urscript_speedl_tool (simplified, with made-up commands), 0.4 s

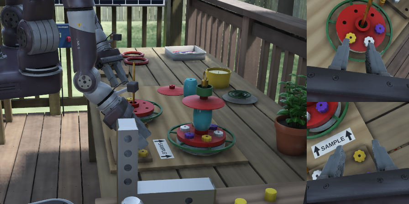R -15 481 1030, 68 72 -8, -11 0 -99, 55. L -110 433 1399, 48 72 -50, -72 0 -69, 34. Camera 557, 1 34 94, 100 -2 0

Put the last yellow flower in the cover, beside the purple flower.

right: speedl(in_tool([-0.033, -0.004, 0.039, -0.01, 0.03, 0.02]), a=5)
right: rq_move(144)
left: speedl(in_tool([-0.001, 0.000, 0.000, 0.00, 0.00, 0.00]), a=5)
left: rq_move(162)
